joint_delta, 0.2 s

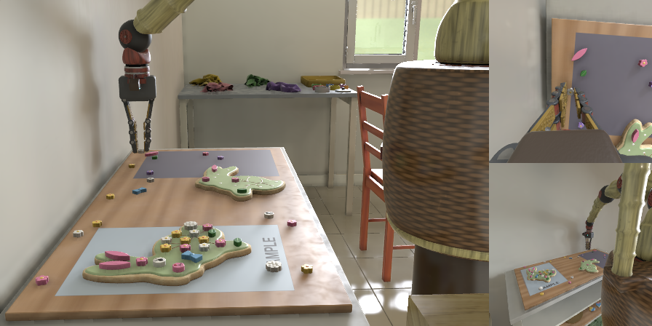R joints 4 66 16 43 0 53 58, 830 -49 63, 1 0 -100, -88 -47 -1, 15. Torso joints 368. Base. Camera 118 1092 353, 33 -91 -25, -94 -34 -1

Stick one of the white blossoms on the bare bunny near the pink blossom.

R494410557594497438513494 B500500500
